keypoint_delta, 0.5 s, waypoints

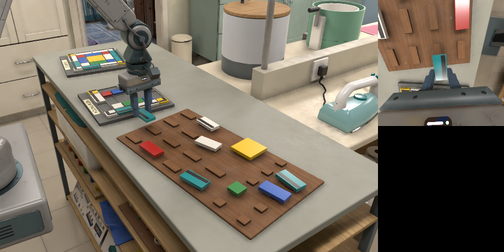R -138 499 942, 0 100 0, -77 0 -64, 31. Base. Camera 561, 0 51 86, 100 0 0

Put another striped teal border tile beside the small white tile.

R392500589479500478524500521 B500500500
